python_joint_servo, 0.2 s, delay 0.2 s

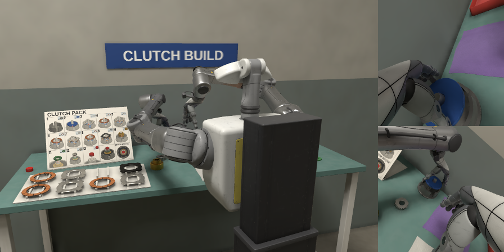R joints 101 41 -65 103 -108 95 -99, 562 15 213, 0 0 -100, 100 0 0, 104, tips 9 -10 133, 25 112 135, 7 113 135, -11 113 131. L joints 80 26 -45 50 79 -72 -20, 845 81 90, -3 2 -100, -59 81 3, 104, tips 10 1 135, 26 -127 128, 8 -116 134, -14 -132 125. Torso joints 646. Base. Camera -757 542 564, 90 -36 -25, -37 -93 0
right.servo_j([1.763, 0.723, -1.127, 1.791, -1.879, 1.650, -1.732])
right.gripper.move(0.104)
right.move_thumb(0.009, -0.010, 0.133)
right.move_index(0.025, 0.112, 0.135)
right.move_middle(0.007, 0.113, 0.135)
right.move_ring(-0.011, 0.113, 0.131)
left.servo_j([1.400, 0.449, -0.786, 0.871, 1.386, -1.252, -0.345])
left.gripper.move(0.104)
left.move_thumb(0.010, 0.001, 0.135)
left.move_index(0.026, -0.127, 0.128)
left.move_middle(0.008, -0.116, 0.134)
left.move_ring(-0.014, -0.132, 0.125)
torso.move(0.646)
base.move(0.000, 0.000, 0.000)

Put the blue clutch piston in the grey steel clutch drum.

right.servo_j([1.762, 0.723, -1.128, 1.793, -1.880, 1.649, -1.730])
left.servo_j([1.382, 0.449, -0.814, 0.872, 1.397, -1.218, -0.350])
left.gripper.move(0.091)
left.move_thumb(0.013, -0.019, 0.138)
left.move_middle(0.008, -0.097, 0.135)
torso.move(0.647)
